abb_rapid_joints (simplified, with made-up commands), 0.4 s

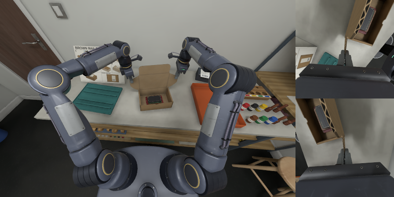R joints -11 44 -6 54 -10 83 -82, 604 -176 187, 2 11 -99, 100 -2 2, 2. L joints 11 40 43 73 -41 82 -35, 549 136 187, 6 -9 -99, -93 -37 -2, 2. Torso joints 422. Base. Camera 48 3 648, 61 3 -79, 4 -100 0
T_ROB_R: MoveAbsJ [-10.7,43.6,-5.8,54.1,-9.7,82.7,-81.6], v10, fine, tool0;
T_ROB_R: g_MoveTo 1.7;
T_ROB_L: MoveAbsJ [10.8,40.0,43.0,72.9,-41.2,82.1,-35.0], v10, fine, tool0;
T_ROB_L: g_MoveTo 1.7;
Set_torso [421.6];
Set_base [0.0,0.0,0.0];

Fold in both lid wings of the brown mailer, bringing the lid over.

T_ROB_R: MoveAbsJ [-15.8,38.3,-11.5,64.6,-8.0,75.8,-54.1], v150, fine, tool0;
T_ROB_R: g_MoveTo 0.0;
T_ROB_L: MoveAbsJ [6.7,35.8,37.6,79.1,-39.1,77.6,-5.7], v80, fine, tool0;
T_ROB_L: g_MoveTo 0.0;
Set_base [0.1,0.1,0.0];
